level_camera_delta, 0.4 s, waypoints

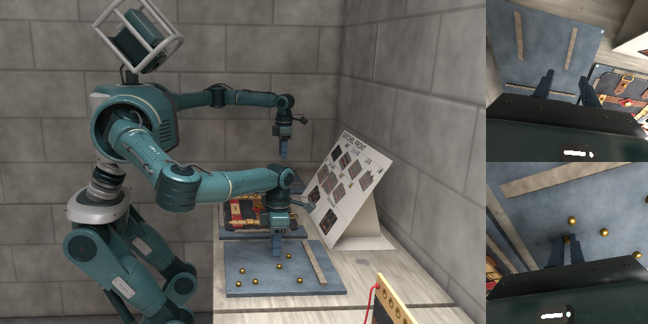R 96 525 1000, 0 100 1, 7 1 -100, 12. L 165 410 1588, 0 100 -1, 6 -1 -100, 48. Base. Camera 539, 0 27 96, 100 -2 0

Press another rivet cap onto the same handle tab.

R500470510500501500494 L500500500500500500500 B500500500
